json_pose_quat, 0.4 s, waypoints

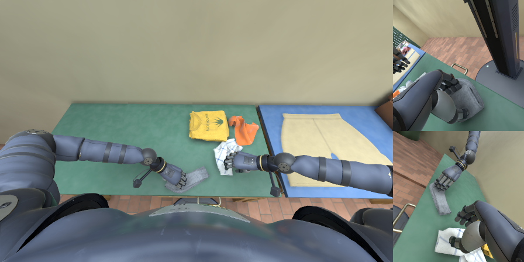R 300 -156 912, 5 20 -98, 22 95 21, 35, tips 15 22 125, 21 71 125, 4 71 125, -13 73 122, -28 74 109. L 244 121 827, -1 -2 -100, 41 91 -2, 47, tips 15 -16 125, 21 -78 126, 4 -78 125, -13 -78 121, -27 -81 110. Base. Head 3 58. Camera 119 4 1529, 53 3 -85, 5 -100 0
{"right": {"position": [0.300, -0.156, 0.912], "rotation": [0.012, 0.115, 0.988, 0.104], "gripper": 0.035, "thumb": [0.015, 0.022, 0.125], "index": [0.021, 0.071, 0.125], "middle": [0.004, 0.071, 0.125], "ring": [-0.013, 0.073, 0.122], "little": [-0.028, 0.074, 0.109]}, "left": {"position": [0.244, 0.121, 0.827], "rotation": [0.001, -0.209, -0.978, 0.010], "gripper": 0.047, "thumb": [0.015, -0.016, 0.125], "index": [0.021, -0.078, 0.126], "middle": [0.004, -0.078, 0.125], "ring": [-0.013, -0.078, 0.121], "little": [-0.027, -0.081, 0.110]}, "base": [0.000, 0.000, 0.000], "head": [0.052, 1.014]}

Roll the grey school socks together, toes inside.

{"right": {"thumb": [0.015, 0.021, 0.125], "index": [0.021, 0.072, 0.125]}, "left": {"position": [0.245, 0.121, 0.827], "gripper": 0.032, "thumb": [0.016, -0.030, 0.122], "index": [0.021, -0.071, 0.124], "middle": [0.004, -0.074, 0.124], "ring": [-0.013, -0.073, 0.121], "little": [-0.027, -0.075, 0.110]}, "base": [0.000, 0.000, -0.001], "head": [0.049, 1.014]}
